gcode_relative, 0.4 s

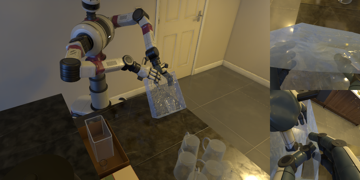R 576 -245 241, 78 32 -53, 61 -55 57, 0, tips 0 -6 145, 23 -3 145, 0 8 150, -23 -1 145. L 624 -190 159, 50 -44 -75, -67 -74 -1, 78, tips 0 48 145, 23 -47 147, 0 -47 146, -23 -47 146. Camera 696 -1258 873, -21 79 -58, 97 25 0

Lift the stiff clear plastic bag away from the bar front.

T2 G91 G1 X-1.2 Y0.7 Z2.0 A0.0 B0.0 C0.0 S78.9
